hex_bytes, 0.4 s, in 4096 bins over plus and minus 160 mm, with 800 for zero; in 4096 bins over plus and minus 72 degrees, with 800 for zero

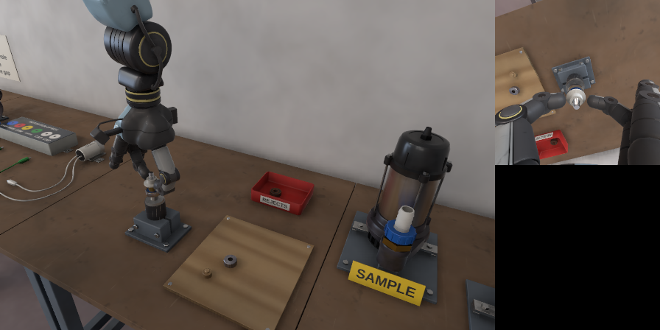R -189 381 583, -4 100 4, -69 -5 72, 35, tips 0 -32 158, 30 111 168, 0 26 160, -30 110 168. Camera 1274, 1 50 87, 100 -3 0

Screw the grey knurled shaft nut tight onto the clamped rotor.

7FC7FB6098007FF808B7D8008037FF80087A79680081980080088F78F
